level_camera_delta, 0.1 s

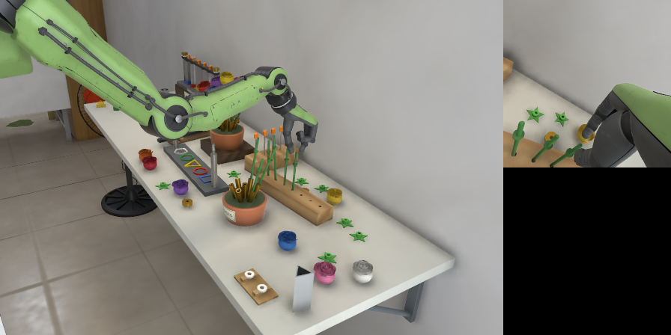R 131 484 1088, -3 100 -2, 90 3 44, 8, tips 15 31 124, 16 63 126, 6 43 74, -10 40 66. Base. Camera 1492, 1 45 89, 100 -2 0

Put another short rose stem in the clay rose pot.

R500516499500499500501t500499501i500500500m500500499r500500500 B500500500
